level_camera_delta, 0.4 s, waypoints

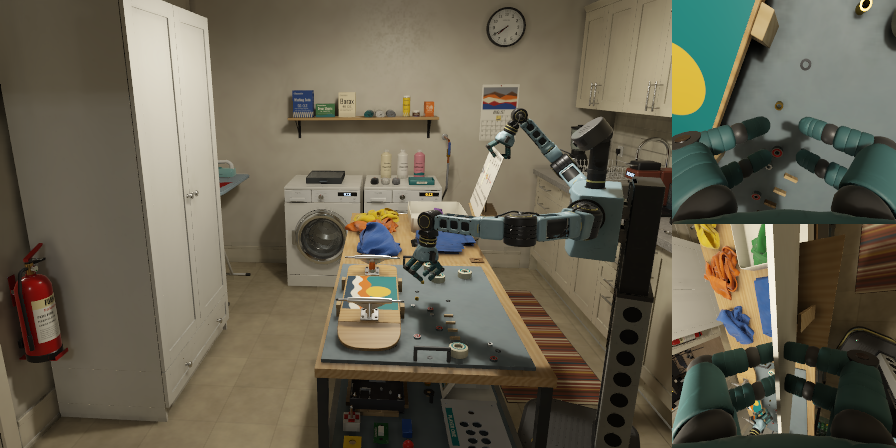R 726 327 2299, -43 90 8, 89 44 -16, 0, tips 19 -7 107, 19 5 107, -19 6 107, -19 -7 108. L 293 652 1621, -9 100 4, 92 7 38, 24, tips 19 20 109, 19 -20 109, -19 -20 109, -19 20 109. Base. Camera 738, 0 26 96, 100 1 0

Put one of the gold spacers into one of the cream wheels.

R500499500500500500500t500509492i500486489m500487490r500516483 L490537483497495490500t500501500i500500499m500500499r500500499 B500500500
